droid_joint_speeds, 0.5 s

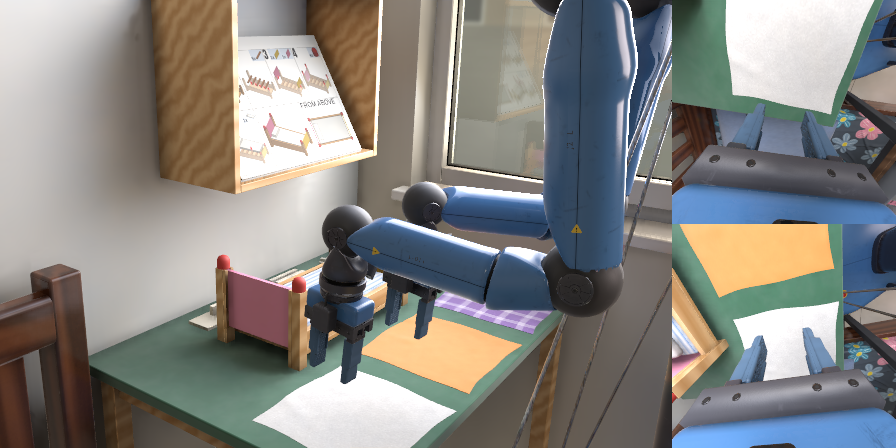R joints -47 1 97 -5 -94 -39, 351 44 876, 10 -1 -99, -99 9 -10, 52. L joints 7 -14 112 1 -92 78, 370 246 878, 10 -1 -99, -99 9 -10, 52. Torso joints 789. Base. Camera -160 1044 1399, 53 -80 -29, -83 -56 2

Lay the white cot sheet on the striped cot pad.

[-0.01, 0.00, 0.01, 0.00, 0.00, 0.01, 0.45, 0.00, -0.01, 0.01, 0.00, 0.00, 0.00, 0.45, 0.000, 0.000, 0.000, 0.029]
